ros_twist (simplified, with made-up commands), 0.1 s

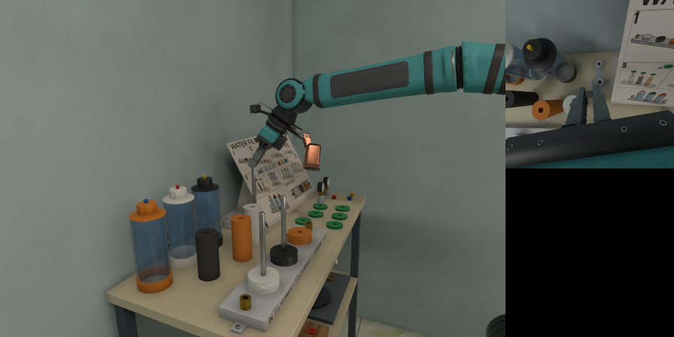R 720 127 222, 51 22 -84, 39 -92 0, 11. Camera 119 827 421, 64 -74 -23, -76 -65 -3

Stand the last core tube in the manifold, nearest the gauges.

twist: {linear: {x: -0.271, y: 0.007, z: 0.027}, angular: {x: 0.04, y: 0.05, z: 0.32}}
gripper: {position: 0.000}
